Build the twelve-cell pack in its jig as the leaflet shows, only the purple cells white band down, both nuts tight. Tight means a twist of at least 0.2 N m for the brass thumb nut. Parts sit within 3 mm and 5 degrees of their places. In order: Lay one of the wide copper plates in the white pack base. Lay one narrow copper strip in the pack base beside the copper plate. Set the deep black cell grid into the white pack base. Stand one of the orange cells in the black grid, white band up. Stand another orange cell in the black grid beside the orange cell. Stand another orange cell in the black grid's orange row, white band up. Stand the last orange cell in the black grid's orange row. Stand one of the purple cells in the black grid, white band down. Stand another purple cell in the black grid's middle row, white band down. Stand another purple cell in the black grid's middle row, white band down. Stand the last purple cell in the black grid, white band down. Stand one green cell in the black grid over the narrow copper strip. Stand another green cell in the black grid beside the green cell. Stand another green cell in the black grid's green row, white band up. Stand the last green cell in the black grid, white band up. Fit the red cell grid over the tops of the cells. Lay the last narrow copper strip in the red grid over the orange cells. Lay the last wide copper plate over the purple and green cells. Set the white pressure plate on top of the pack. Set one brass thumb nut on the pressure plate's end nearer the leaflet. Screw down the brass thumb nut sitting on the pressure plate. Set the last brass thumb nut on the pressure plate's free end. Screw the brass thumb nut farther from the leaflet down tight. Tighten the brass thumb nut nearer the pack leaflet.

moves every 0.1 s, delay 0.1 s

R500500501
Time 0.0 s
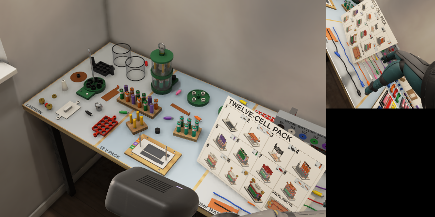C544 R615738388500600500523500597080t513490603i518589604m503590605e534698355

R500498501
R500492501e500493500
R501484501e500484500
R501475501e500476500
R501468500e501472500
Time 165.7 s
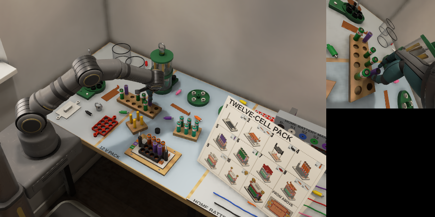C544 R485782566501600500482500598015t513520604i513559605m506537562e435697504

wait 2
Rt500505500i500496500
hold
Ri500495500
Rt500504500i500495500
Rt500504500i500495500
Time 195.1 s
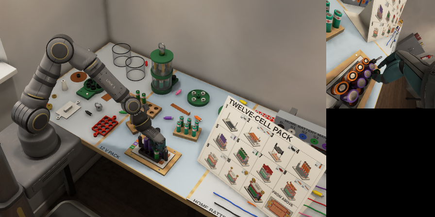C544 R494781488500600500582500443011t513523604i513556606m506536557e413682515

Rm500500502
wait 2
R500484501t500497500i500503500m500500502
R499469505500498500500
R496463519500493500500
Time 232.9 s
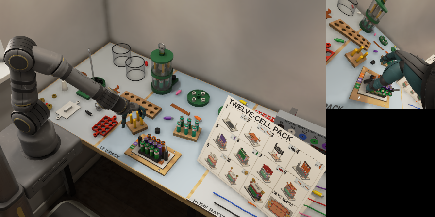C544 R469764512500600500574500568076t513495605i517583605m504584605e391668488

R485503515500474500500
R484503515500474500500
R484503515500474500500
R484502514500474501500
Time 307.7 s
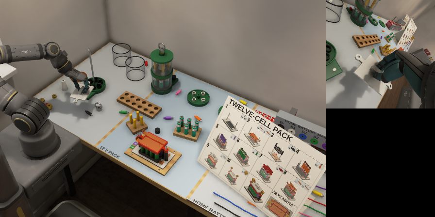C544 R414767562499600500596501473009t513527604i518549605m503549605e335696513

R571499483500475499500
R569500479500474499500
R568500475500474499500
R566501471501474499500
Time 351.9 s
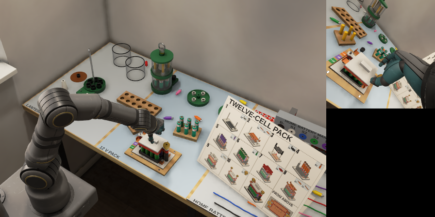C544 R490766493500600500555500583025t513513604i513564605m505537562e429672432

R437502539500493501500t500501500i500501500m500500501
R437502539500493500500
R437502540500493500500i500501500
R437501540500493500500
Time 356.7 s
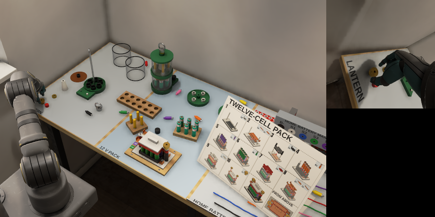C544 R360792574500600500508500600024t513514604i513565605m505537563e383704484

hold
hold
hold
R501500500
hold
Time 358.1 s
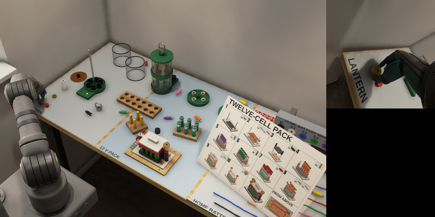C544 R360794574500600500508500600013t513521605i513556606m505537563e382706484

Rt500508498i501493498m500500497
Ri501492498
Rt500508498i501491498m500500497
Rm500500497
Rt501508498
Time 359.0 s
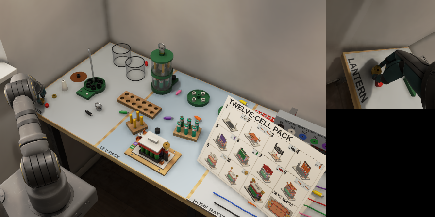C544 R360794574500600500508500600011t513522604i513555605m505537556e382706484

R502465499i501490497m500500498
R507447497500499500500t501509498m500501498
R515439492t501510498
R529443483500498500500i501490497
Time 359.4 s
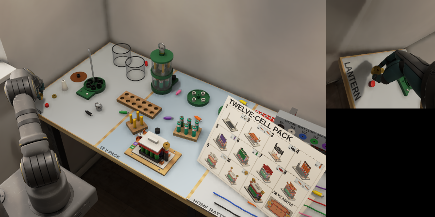C544 R360784573500600500508500600011t512522604i513555605m505537554e384701482

R543453475500497500500
R554469468500496500500t501511497
R561482464499496500500
R564492462499496500500
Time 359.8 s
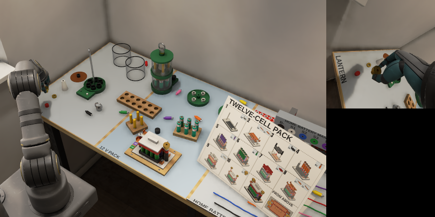C544 R376769564500600501504499600011t513522604i513555605m505538553e396684472

R565496462499496500500
R566498462500495500500
R566499462500495500500
R566499462500495500500
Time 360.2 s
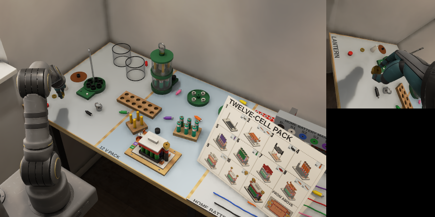C544 R396769553500600501499499600011t513523604i513555605m505538553e408677463

R566499462499496500500
R566499462499496499500
R567499462499496500500
R567498462500496500500
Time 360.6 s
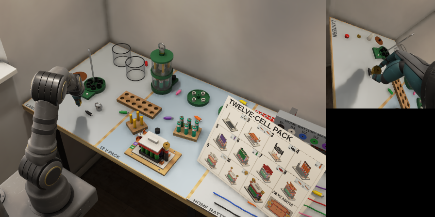C544 R413769542500600500495500600011t513523604i513555605m505538553e418674455

R567498462500496500500
R567497463500496500500
R567497463500496500500e546514454
R567497462500495500500
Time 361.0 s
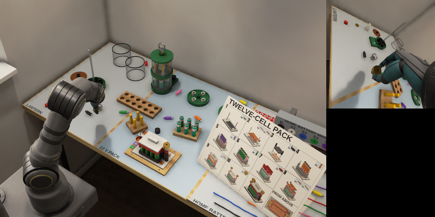C544 R434768531500600500490500600011t513523604i513555605m505538553e433675443

R567498462500496500500
R567498462500496500500
R566498462500496500500
R564499464
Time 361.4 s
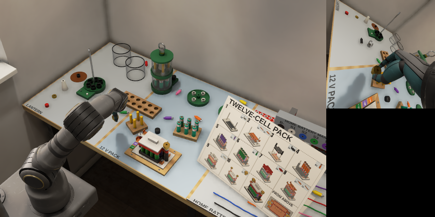C544 R454768519500600500485500599011t513523604i513555605m505538553e446681429

R559499466500497500500
R549501472
R538503478
R523503486
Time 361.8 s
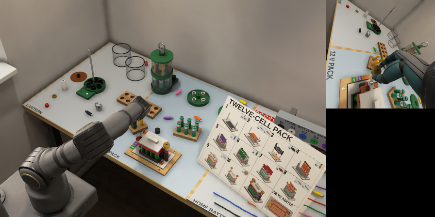C544 R472768509500600500482500598011t513523604i513555605m505538553e452688418

R512502493
hold
hold
hold
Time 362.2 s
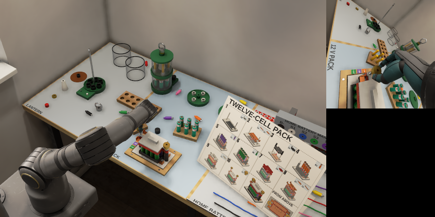C544 R477768506500600500482500598011t513523604i513555605m505538553e454691416

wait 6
R500500501
hold
hold
hold
R500501500500500501500
R501504500500500503500
R501505500501500504500
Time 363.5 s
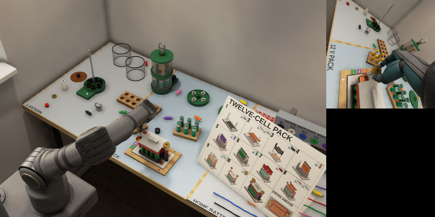C544 R477769506500600500482500598011t513523604i513555605m505538553e454691416

hold
R501503501
R500504501
R500506501
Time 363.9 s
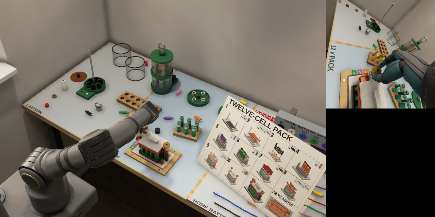C544 R477770506496600501482499598011t513523604i513555605m505538553e455693416

R500507500
R500507500
R500507500
hold
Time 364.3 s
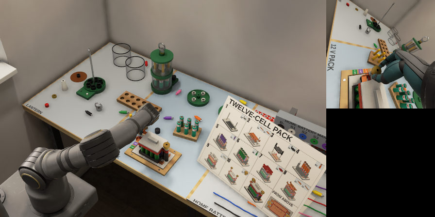C544 R477772506496600501482499598011t513523604i513555605m505538553e456694416

hold
R500500500
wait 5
R500500501500501500500
R500500501500507500500
R499500500500514500500
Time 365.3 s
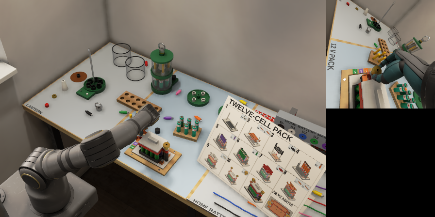C544 R477773506496600501483499598011t512523604i513555605m505538553e456694416

R499500500500520500500
R500500500500523500500
R500500500500524500500
R500500500500524500500
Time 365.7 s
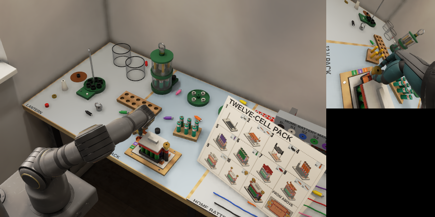C544 R477773506496600501503499600011t511522604i513555605m505538553e451687418

R499500500500524500500
R499500500500524500500
R499500500500524500500
R499500500500524500500
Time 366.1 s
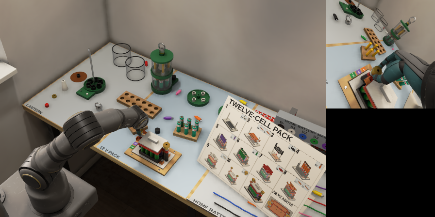C544 R477773506497600502526499597011t511522604i513555605m505538553e445681423

R500500500499524500500
R500500500500523499500
R500499500500517499500
R500499500
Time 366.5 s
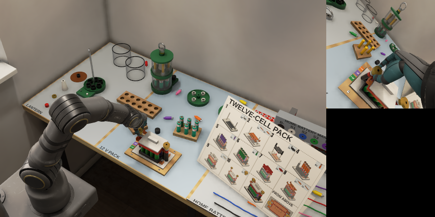C544 R477773506497600502549499587011t510523604i513555605m505538553e435675432

R500499500500504500500t505510498
R500500500
hold
hold
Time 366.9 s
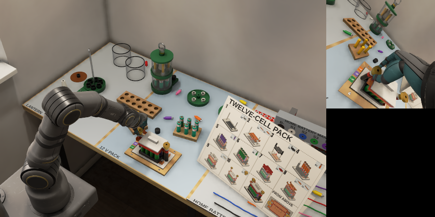C544 R477773506498600503557499582011t512522604i513555605m505538553e432673435

Rt502505499i501495499
Rt499500500i500499500
Rt500499500i500501500
Rt500498500i500501500
Rt500498500i500502500
Rt500497500i500503500
Rt501492500i500509500m500499503
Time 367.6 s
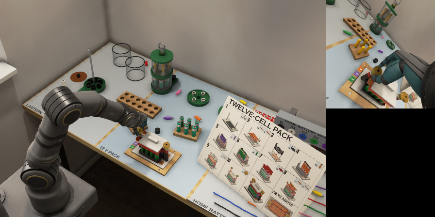C544 R477773506498600503557499582015t511520604i512558605m505538553e431673435

Rt501487500i500513500m500499506
Rt501489500m500499506
Rm500500505
Rm500500504
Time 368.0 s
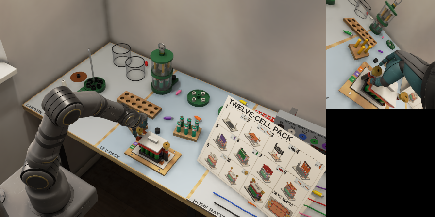C544 R476773506498600503557499582030t512510604i512569605m505536558e431673435

hold
hold
hold
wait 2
R492498499498500499500
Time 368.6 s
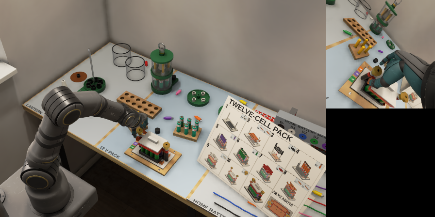C544 R477773506498600503557499582034t512507604i512571605m505536562e432673435

R483497498497500498500
R480497495497500498500
R484498492
R496499490
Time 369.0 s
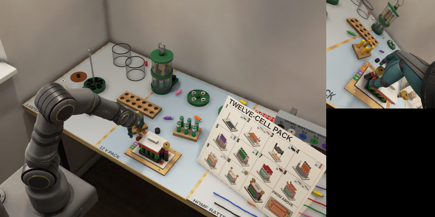C544 R472772505500600500557500582034t512507604i512571605m505536562e427671437

R506499488
R512499487
R515500485
R511500483i499496500
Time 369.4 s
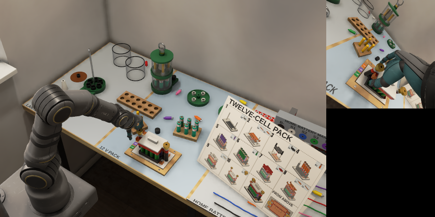C544 R473772502500600500556500583037t512507604i514576605m505536562e426671434

R503500482i499493500
R495500483
R490500487i500493500
R487500495i501494500
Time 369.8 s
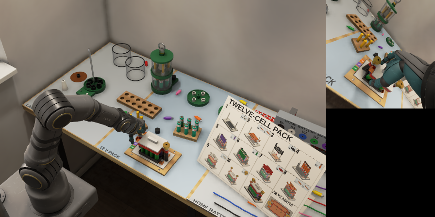C544 R474772496500600500557500582036t512507604i511574605m505536562e427671430

R485500504i502495500
R484500510
R485500514i502501501
R491500516i501503501
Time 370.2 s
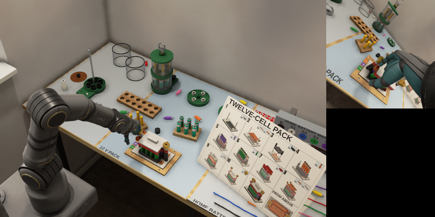C544 R469772497500600500557500582031t512507604i513565605m505536562e423670431

R498500518i501505501
R506500517i500505500
R511500514i500507500
R515500505i499508500
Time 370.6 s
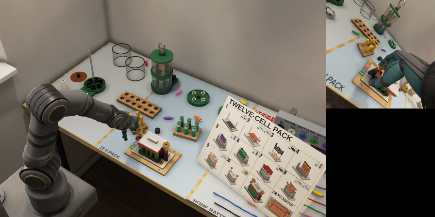C544 R469772503500600500557500582032t512507604i514567606m505536562e423670435

R517500496i499508499
R518500489i498507499
R517499486
R512499484i497499500
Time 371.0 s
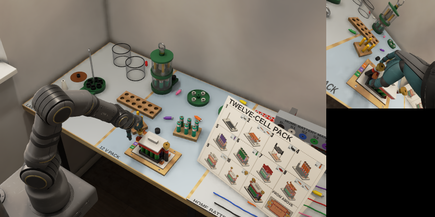C544 R473772502500600500556500583038t512507604i514578605m505536562e426671434

R504500482i498495500
R496500483i499494500
R491500487i500493501
R487500495i501493501
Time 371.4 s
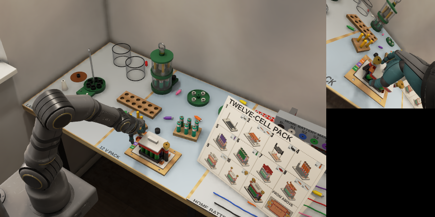C544 R474772497500600500557500582037t512507604i511576604m505536562e427671430

R484500504i501493501
R484500510i502496500
R484500514
R490500517
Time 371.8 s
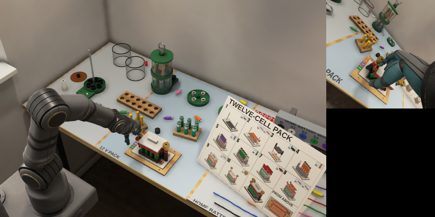C544 R470772497500600500557500582032t512507604i511566605m505536562e424670430

R498500519i502505501
R506500518i501506501
R511500514i501508500
R515500506i500508500
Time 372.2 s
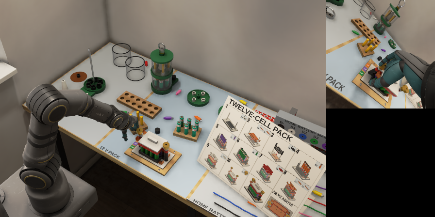C544 R468772502500600500557500582032t512507604i514567606m505536562e423670434

R517500497
R518500490i499505500
R517500486
R511500484i498499499
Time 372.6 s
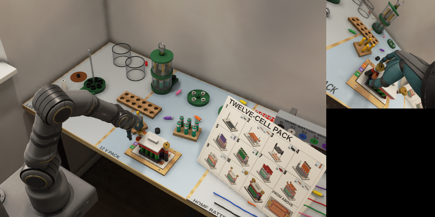C544 R473772502500600500556500583037t512507604i515577606m505536562e426671434

R503500482i498495500
R495500484i498494500
R490500487i499493500
R487500495i500493500
